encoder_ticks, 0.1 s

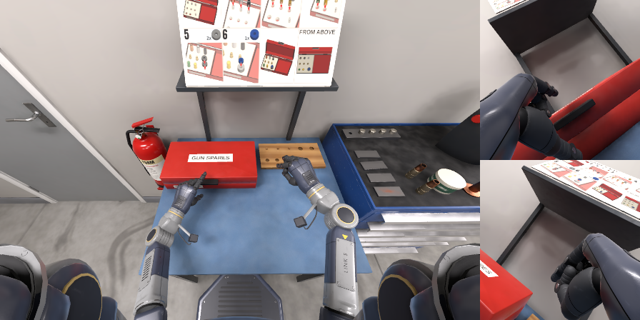R joints 17 -14 0 109 -91 48 94, 471 -140 1072, 71 42 -57, 49 29 82, 0, tips 21 44 80, 18 47 124, 6 43 74, -10 40 66, -23 39 60. L joints 19 -15 -1 81 120 -50 -127, 469 153 938, 78 -36 -52, -48 22 -85, 63, tips 15 6 125, 15 -101 125, 7 -44 74, -10 -40 66, -21 -39 60. Torso joints 718. Base. Head 0 52. Camera 107 0 1572, 62 0 -79, 0 -100 0
2241,1888,2052,3288,1010,2591,3123,0,21,44,80,18,47,124,6,43,74,-10,40,66,-23,39,60,2264,1882,2031,2968,3411,1476,600,63,15,6,125,15,-101,125,7,-44,74,-10,-40,66,-21,-39,60,718,0,0,2048,2048,2639

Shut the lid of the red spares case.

2241,1888,2052,3287,1009,2591,3123,0,21,44,80,17,48,124,6,43,74,-10,40,66,-22,39,59,2267,1848,2042,2995,3407,1460,601,72,16,13,123,16,-106,124,7,-44,74,-10,-40,66,-21,-39,60,718,0,0,2048,2047,2639
